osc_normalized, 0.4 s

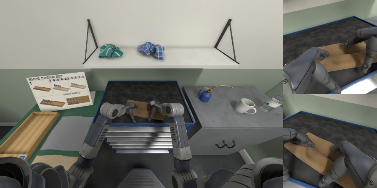R 487 -53 986, -2 47 -88, 100 -3 -4, 96, tips 14 -18 121, 21 104 125, 4 106 125, -12 105 122, -28 103 103. L 473 41 986, -6 -47 -88, -100 3 4, 96, tips 14 19 120, 21 -106 124, 4 -107 125, -12 -104 122, -28 -103 103. Base. Head 0 46. Camera 111 0 1549, 70 0 -72, 0 -100 0

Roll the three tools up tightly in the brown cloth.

[0.038, -0.005, -0.001, 0.000, 0.000, 0.000, -1.00, -0.001, -0.020, -0.004, 0.000, 0.000, 0.000, 0.000, 0.000, 0.000, 0.000, 0.000, 0.000, 0.000, 0.000, 0.000, 0.016, 0.001, 0.002, 0.000, 0.000, 0.000, -1.00, 0.000, 0.000, 0.000, 0.000, 0.000, 0.000, 0.000, 0.000, 0.000, 0.000, 0.000, 0.000, 0.000, 0.000, 0.000, 0.000, 0.000, 0.000, 0.000, 0.000]
